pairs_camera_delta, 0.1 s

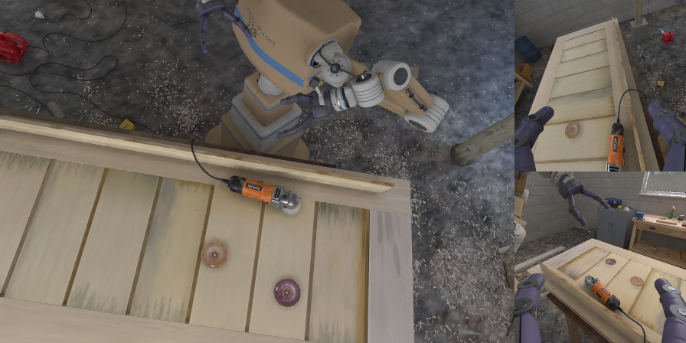R -93 -395 1129, 42 91 0, -88 40 -24, 126, tips 0 -74 146, 0 74 147. L 72 -149 1031, -86 23 45, 11 -79 60, 113, tips 0 66 146, 0 -64 147. Camera 2216, 10 -37 -93

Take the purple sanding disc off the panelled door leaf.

R: position x=+0 y=+0 z=+0 rotation rx=-0.1 ry=+0.0 rz=+0.0 | L: position x=-2 y=+44 z=-10 rotation rx=+4.2 ry=-6.2 rz=-5.7 grip=+2 thumb thumb_x=+0 thumb_y=+0 thumb_z=-1 index index_x=+0 index_y=-1 index_z=+0
